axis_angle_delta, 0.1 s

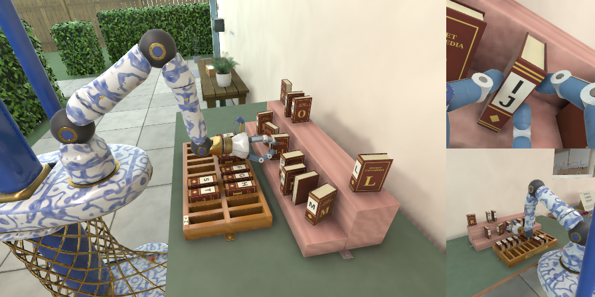R 671 15 972, 99 0 -14, 0 -100 -2, 30, tips 0 -26 146, 18 12 145, -18 12 145. Base. Camera 430 -666 1430, 8 83 -55, 99 -14 -7

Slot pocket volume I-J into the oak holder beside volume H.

position: 0.0 0.0 0.0; gripper: 0.0; thumb: 0.0 2.2 -1.0; index: -1.9 -1.4 -1.2; middle: 1.9 -1.4 -1.2
base: 0.0 0.0 0.0
